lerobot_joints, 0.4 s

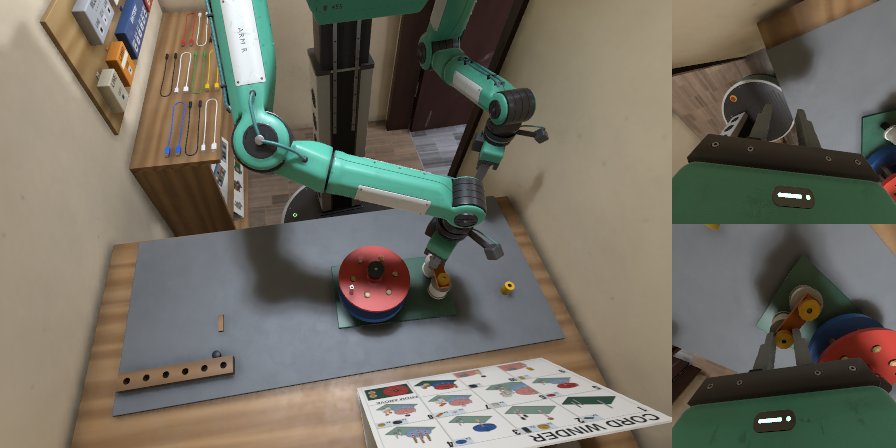R joints 51 5 -83 72 -128 81 28, 540 63 115, 0 0 -100, 63 -77 0, 25. L joints -17 2 0 123 2 -106 55, 338 261 132, 0 0 -100, 82 -58 0, 35. Torso joints 847. Base. Camera 872 -260 851, -54 14 -83, 24 97 0
{"right_j1.pos": 51.0, "right_j2.pos": 5.3, "right_j3.pos": -83.1, "right_j4.pos": 71.9, "right_j5.pos": -127.9, "right_j6.pos": 80.6, "right_j7.pos": 28.0, "right_grip.pos": 23, "left_j1.pos": -16.8, "left_j2.pos": 1.8, "left_j3.pos": 0.4, "left_j4.pos": 122.9, "left_j5.pos": 1.8, "left_j6.pos": -105.8, "left_j7.pos": 55.2, "left_grip.pos": 32, "t1.pos": 846.6, "forward.pos": 0.0, "left.pos": 0.0, "turn_left.pos": 0.0}

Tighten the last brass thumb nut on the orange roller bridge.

{"right_j1.pos": 45.3, "right_j2.pos": 4.2, "right_j3.pos": -74.1, "right_j4.pos": 72.0, "right_j5.pos": -135.6, "right_j6.pos": 85.3, "right_j7.pos": 72.7, "right_grip.pos": 18, "left_j1.pos": -16.8, "left_j2.pos": 1.8, "left_j3.pos": 0.4, "left_j4.pos": 122.9, "left_j5.pos": 1.8, "left_j6.pos": -105.8, "left_j7.pos": 55.2, "left_grip.pos": 32, "t1.pos": 846.2, "forward.pos": 0.0, "left.pos": 0.0, "turn_left.pos": 0.0}
